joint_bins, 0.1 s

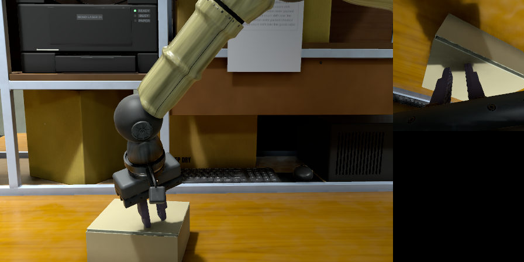R joints -38 70 8 71 -49 43 74, 581 361 98, 35 -22 -91, -5 97 -25, 22. Torso joints 808. Camera -57 581 388, 88 -43 -18, -44 -90 0

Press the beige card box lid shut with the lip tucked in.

128 127 128 128 128 128 128 51 128
